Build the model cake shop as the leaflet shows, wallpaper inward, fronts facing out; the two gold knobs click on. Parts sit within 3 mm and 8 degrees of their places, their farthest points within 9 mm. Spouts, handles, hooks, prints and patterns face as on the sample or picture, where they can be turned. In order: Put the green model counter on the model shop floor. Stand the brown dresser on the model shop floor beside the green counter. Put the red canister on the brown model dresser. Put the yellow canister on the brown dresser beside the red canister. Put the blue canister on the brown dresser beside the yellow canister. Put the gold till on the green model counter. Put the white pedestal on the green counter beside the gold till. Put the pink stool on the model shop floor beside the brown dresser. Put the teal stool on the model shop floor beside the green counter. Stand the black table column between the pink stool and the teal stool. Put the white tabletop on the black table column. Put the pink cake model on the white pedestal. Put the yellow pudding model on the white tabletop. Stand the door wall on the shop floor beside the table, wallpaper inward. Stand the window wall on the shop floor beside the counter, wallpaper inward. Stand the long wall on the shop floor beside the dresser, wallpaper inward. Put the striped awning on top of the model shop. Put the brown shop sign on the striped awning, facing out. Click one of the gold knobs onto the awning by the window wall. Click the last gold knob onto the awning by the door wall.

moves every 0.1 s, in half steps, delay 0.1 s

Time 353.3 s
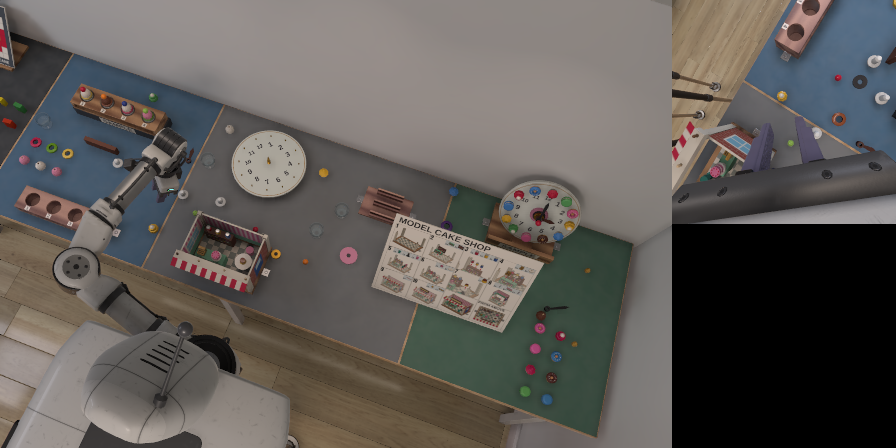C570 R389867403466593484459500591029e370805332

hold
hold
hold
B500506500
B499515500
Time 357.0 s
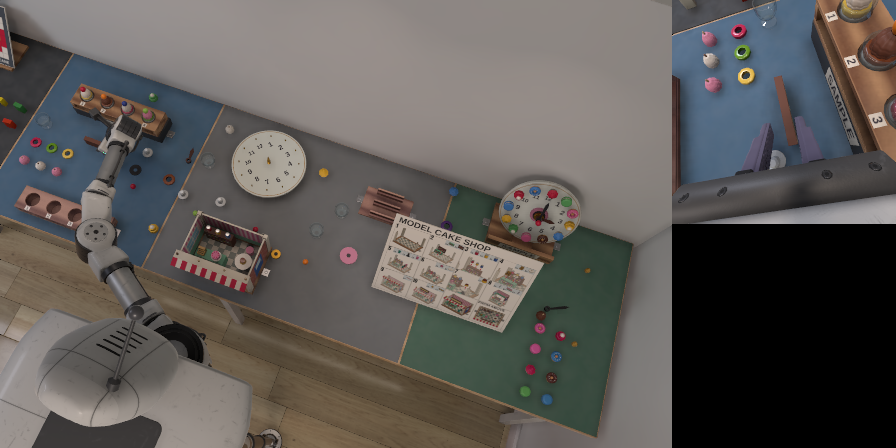C570 R335900458446581523538499593029e367832357

hold
hold
hold
R493506508500498500500
R484512514500496500500
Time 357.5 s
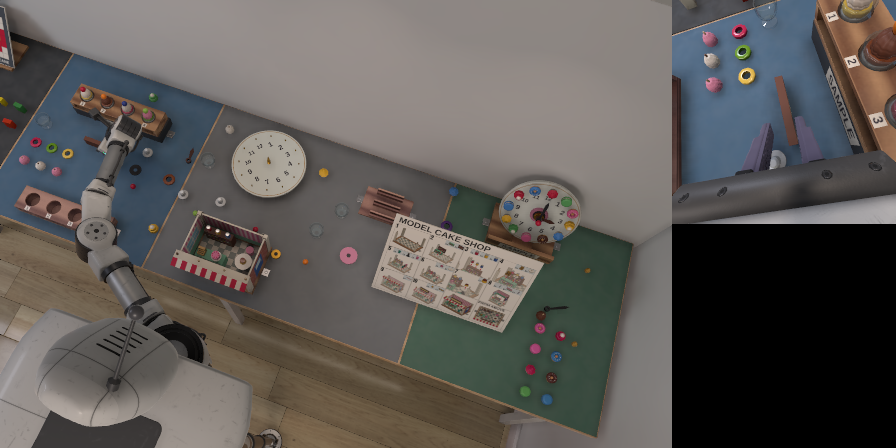C570 R334900458446581522538499593029e367831358

R478522515
R475528514500498500500
R478528510
R484522508
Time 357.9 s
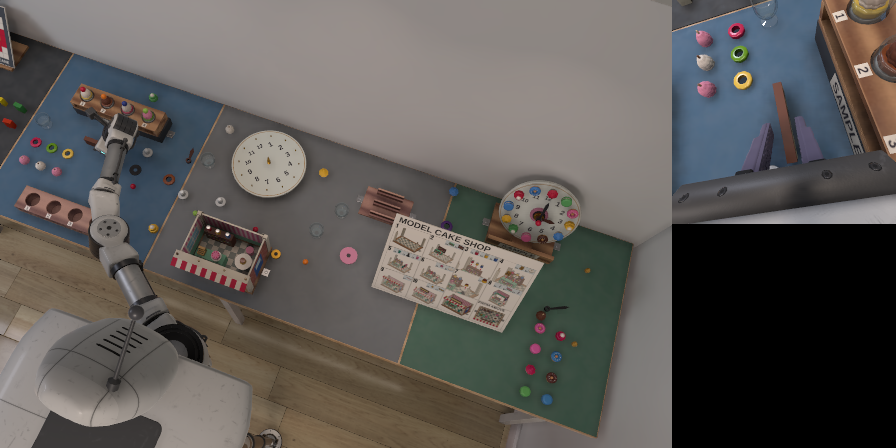C570 R330905461446582521535500593029e373836361

R486516504
R491510504
R496506502
hold
